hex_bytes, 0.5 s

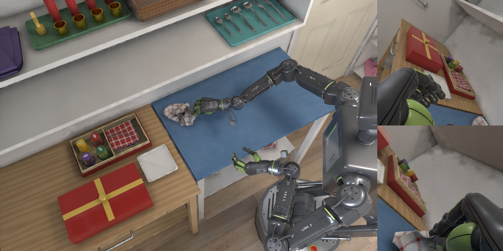R -13 1318 927, -68 70 21, -73 -63 -26, 0, tips 14 39 125, 22 49 125, 4 49 126, -13 47 122, -27 49 109. L 178 1194 623, -53 25 81, 84 -1 55, 40, tips 15 -20 124, 21 -74 125, 4 -75 125, -12 -75 122, -27 -77 109. Base. Camera 2206, -3 84 54, 100 4 0

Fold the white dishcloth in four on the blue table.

8189305A39248E6ADFFFC800800800800800800800800800800800800800800800800800800800800800957800800800800800800800800800800800800800800800800800800
